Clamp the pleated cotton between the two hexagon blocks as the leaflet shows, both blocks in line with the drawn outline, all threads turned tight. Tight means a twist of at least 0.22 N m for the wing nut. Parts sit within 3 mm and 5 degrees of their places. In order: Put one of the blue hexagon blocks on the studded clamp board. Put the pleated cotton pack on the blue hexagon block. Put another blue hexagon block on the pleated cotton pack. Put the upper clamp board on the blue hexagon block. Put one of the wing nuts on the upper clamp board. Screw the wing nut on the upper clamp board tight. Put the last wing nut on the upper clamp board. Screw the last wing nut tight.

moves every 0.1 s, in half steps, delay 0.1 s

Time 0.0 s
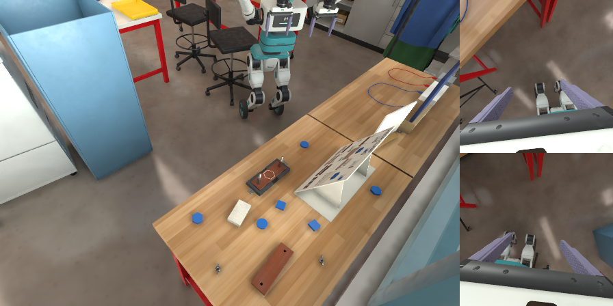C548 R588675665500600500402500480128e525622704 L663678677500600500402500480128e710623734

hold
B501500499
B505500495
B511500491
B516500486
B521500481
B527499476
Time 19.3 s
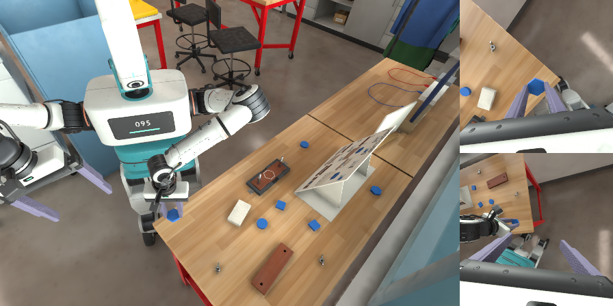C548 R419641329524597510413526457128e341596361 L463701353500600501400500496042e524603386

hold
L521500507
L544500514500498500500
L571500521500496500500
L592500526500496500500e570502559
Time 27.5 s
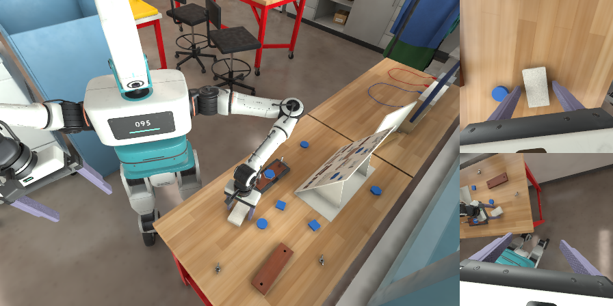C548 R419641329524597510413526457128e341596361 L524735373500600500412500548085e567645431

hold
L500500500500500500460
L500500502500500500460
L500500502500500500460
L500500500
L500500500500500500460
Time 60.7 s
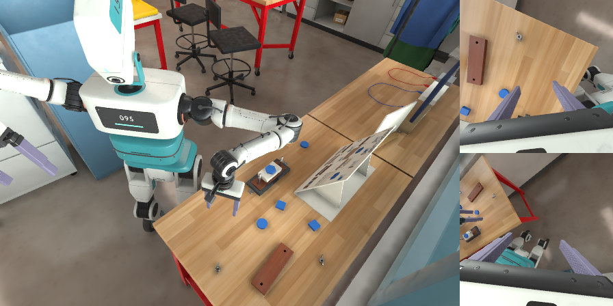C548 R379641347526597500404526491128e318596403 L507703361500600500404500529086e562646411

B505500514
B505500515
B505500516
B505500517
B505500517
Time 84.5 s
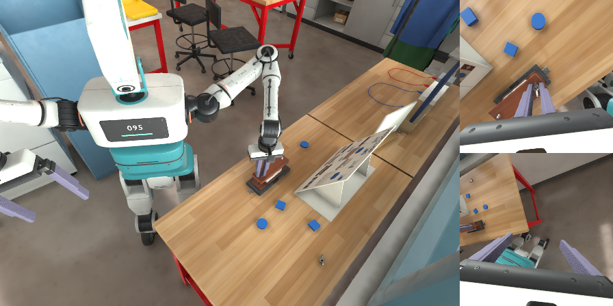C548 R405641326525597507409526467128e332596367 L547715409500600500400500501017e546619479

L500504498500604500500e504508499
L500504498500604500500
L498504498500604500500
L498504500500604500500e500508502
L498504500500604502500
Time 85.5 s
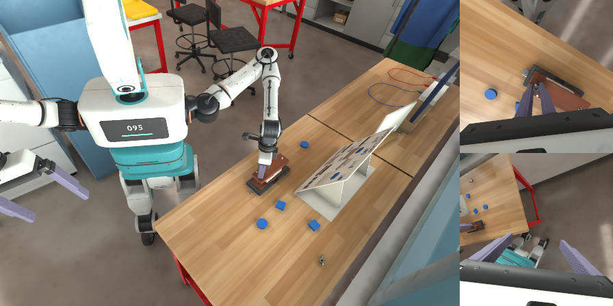C548 R405641326525597507409526467128e332596367 L547715409501600500536500593017e546622480

L498504502502604502500
L498504502500606502500
L498504502500602500500e500506502
L498502502500584500500
L498504502500564502533
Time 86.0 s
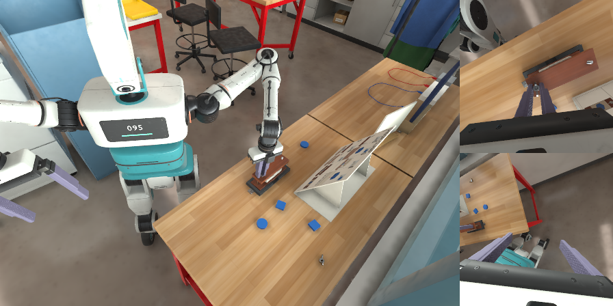C548 R406641326525597507409526467128e332596367 L546715409500600500596500529017e546623480

L500504502502536502500
hold
L500502502500502500500
L500500500
hold
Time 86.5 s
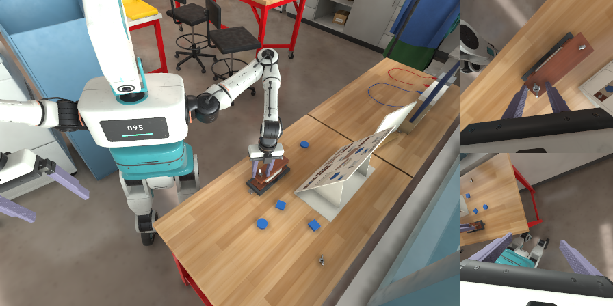C548 R406641326525597507409526467128e332596367 L546715409500600500599500514050e546623480

L500500500500496500500
L500500500500476500500
L500500500500452500500e500502500
L500500500500426500500
L500500500500406500500
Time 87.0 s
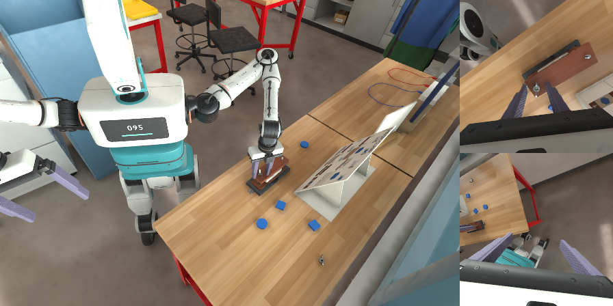C548 R406641326525597507409526467128e332596367 L546715409500600500589500546050e546623480

L502498500500398500500e500500498
L500498500500396500500
L500500500500396500500
L500500500500398500500e500498498
L500500500500398500500
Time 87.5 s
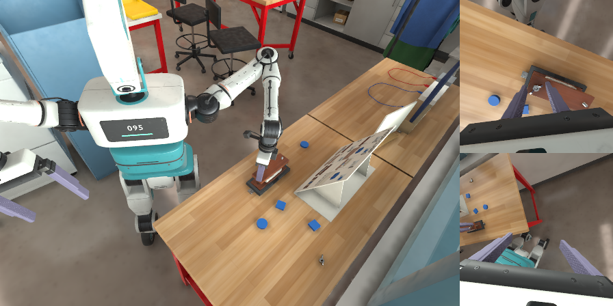C548 R406641326525597507409526467128e332596367 L547715409500600500512500599050e546622480

L500500500500396500500
L500500500500396500500e500496498
L500500500500396500500
L500500500500396500500
L500500500502396500500e502496500
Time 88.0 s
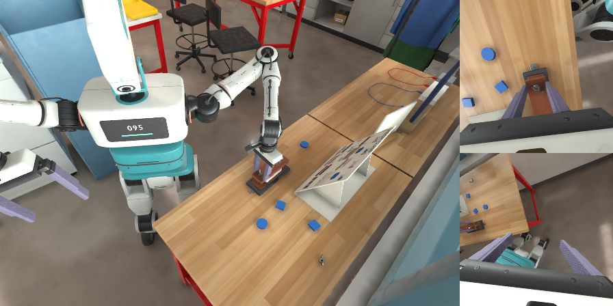C548 R406641326525597507409526467128e332596367 L547715409500600500424500566050e546620479

L500500500502396500500
L500500500500398500500
L500500500500398500500e500500500
L500500500500396500500
L500500500500396500500
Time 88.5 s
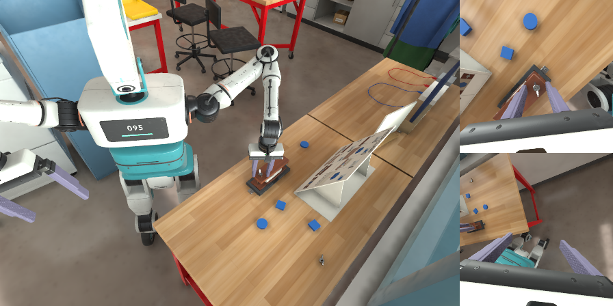C548 R406641326525597507409526467128e332596367 L547715409500600500403500474050e546619479

L500500500500396500500
L500500500500396500500e500498498
L500500500500396500500
L500500500500398500500
L500500500500398500500e500496498
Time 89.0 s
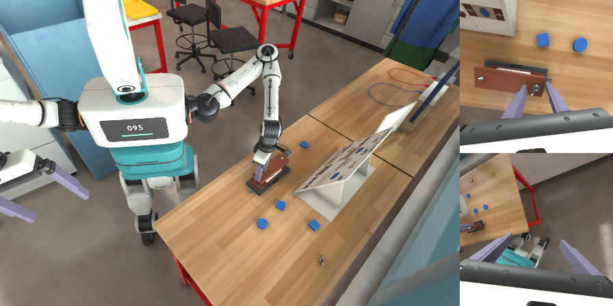C548 R406641326525597507409526467128e332596367 L547715409500600500476500403050e546617478

L500500500500396500500
L500500500500396500500
L500500500500396500500e498496498
L500500500500396500500
L500500500500396500500
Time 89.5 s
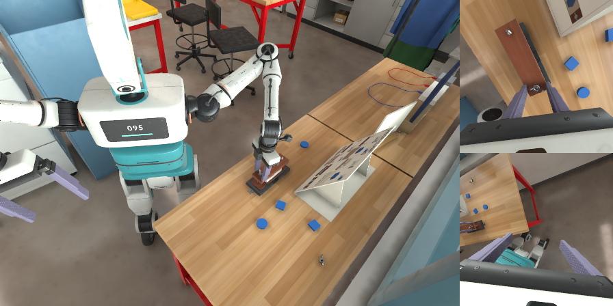C548 R406641326525597507409526467128e332596367 L547715409500600500560500420050e545616477

L500500500500400500500e500494498
L500500500500416498500
L500500500500438498460
L500500500500466500460
L500500500500488500460
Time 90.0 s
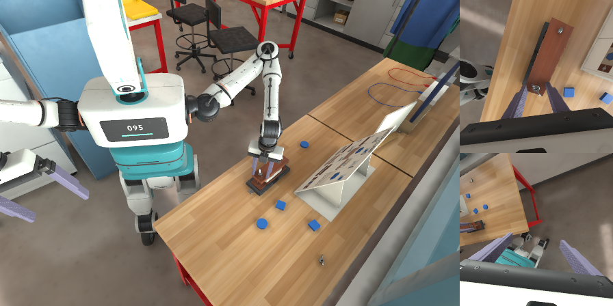C548 R406641326525597507409526467128e332596367 L547715409500600500597500475048e545614476

L500500500500498500460
L500500500500500500474
L500500500
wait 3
L500500500500524500500
L500500500500552500500e501508504
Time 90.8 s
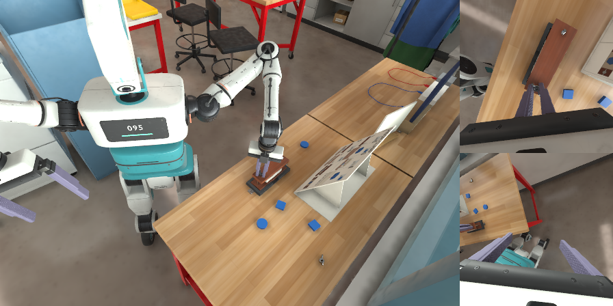C548 R406641326525597507409526467128e332596367 L547715409500600500597500474016e545614476

L500500500500578500500
L500500500500594500500
L500500500500602500500e501508504
L500500500500604502500
L500500500500604502500
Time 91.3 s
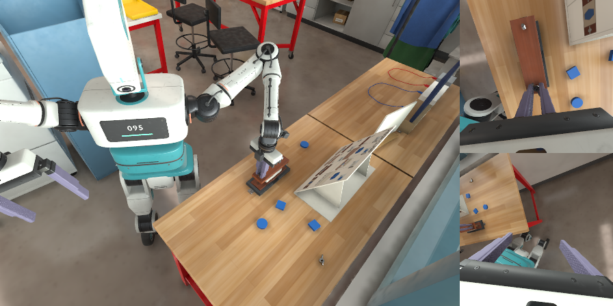C548 R406641326525597507409526467128e332596367 L547715409500600500548500412016e545616478

L500500500500604500500
L500500500500604500500e501508506
L500500500500604500500
L500500500500604500500
L500500500500604500500e501508504
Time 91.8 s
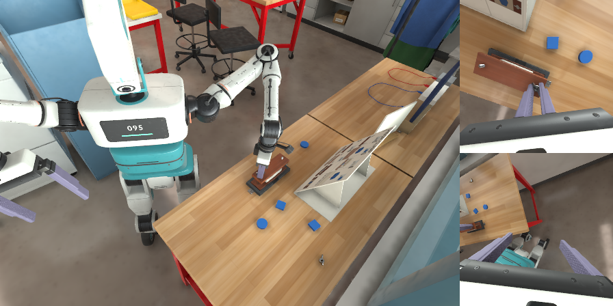C548 R406641326525597507409526467128e332596367 L547715409500600500454500411016e546618478

L500500500500602500500
L500500500500602500500
L500500500500604500500e502508500
L500500500500604500500
L500500500500604500500
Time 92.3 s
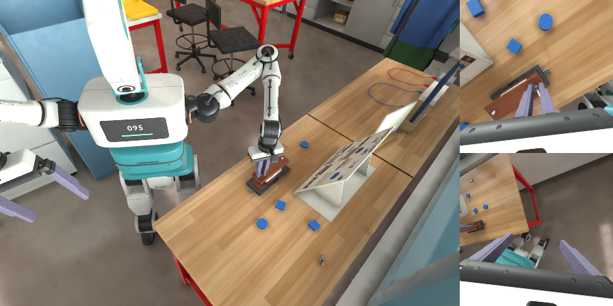C548 R406641326525597507409526467128e332596367 L546715409500600500401500488016e546620479

L500500500500604500500e500506502
L500500500500604500500
L500500500500604500500
L502500500500604500500e502506500
L502500500500604500500
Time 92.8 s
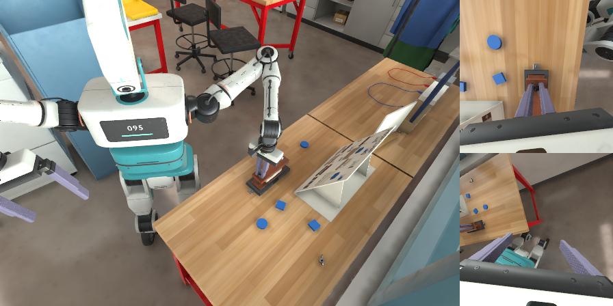C548 R406641326525597507409526467128e332596367 L546715409500600500435500576016e546621479

L500500500500604500500
L500500502500604500500e499506504
L500500500500604500500
L500500500500604500500
L500500500500604500500e500504502
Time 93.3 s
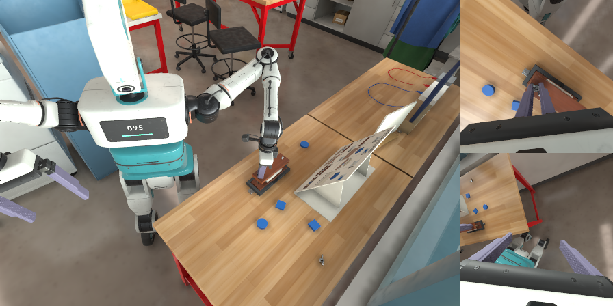C548 R406641326525597507409526467128e332596367 L547715409500600500536500593016e546622480

L500500500500604500500
L500500500500604500500
L500500500500600500500e500506502
L500500500500584500500
L500500500500564500534
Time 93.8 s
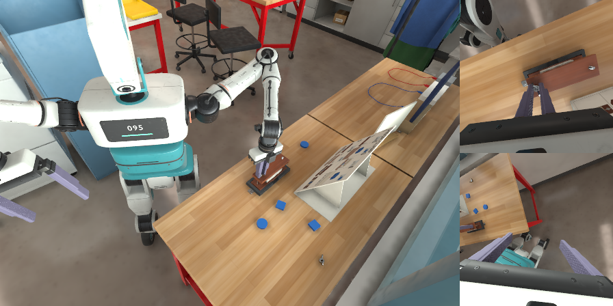C548 R406641326525597507409526467128e332596367 L547715409500600500594500535016e546623480

L500500500500534500500
L500500500500512500500
hold
hold
hold
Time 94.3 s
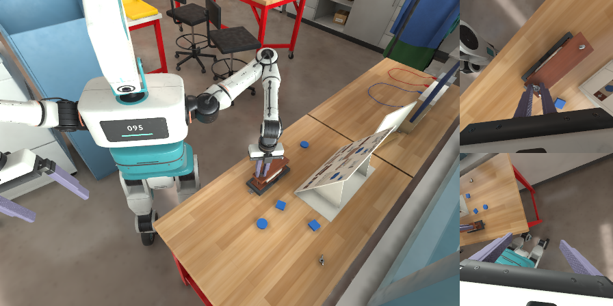C548 R406641326525597507409526467128e332596367 L547715409500600500599500513041e546623480

hold
hold
L500500500500496500500
L500500500500476500500
L500500500500452500500
L500500500500428500500e500500500
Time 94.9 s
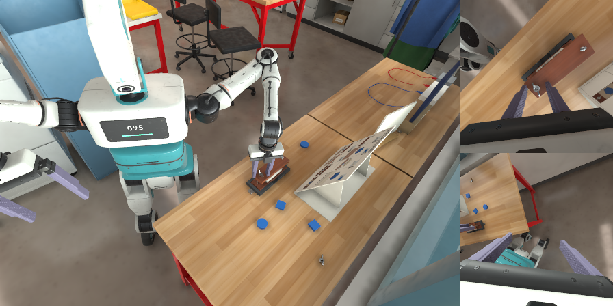C548 R406641326525597507409526467128e332596367 L547715409500600500597500525050e546622480

L500500500500410500500
L500500498500402500500e502500498
L500500500500400500500
L500498500500400500500
L500498500500398500500e500498500
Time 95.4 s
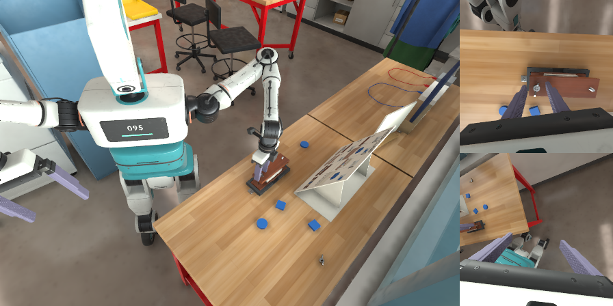C548 R406641326525597507409526467128e332596367 L547715409500600500544500590050e546621480

L498500500500398500500
L500500500500400500500
L500500500502400500500e502498500
L500500500500400500500
L500500500500400500500
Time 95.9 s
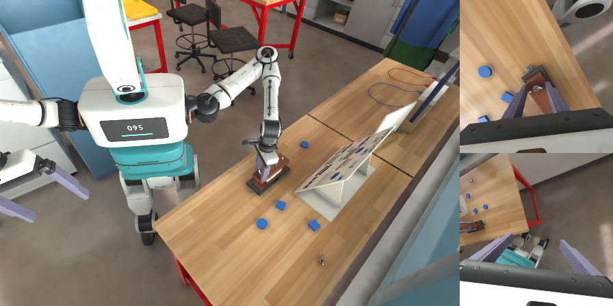C548 R405641326525597507409526467128e332596367 L547715409500600500452500588050e546621479

L500500500500400500500e500496498
L500500500500400500500
L500500500500400500500
L500500500500400500500e502498498
L500500500500400500500
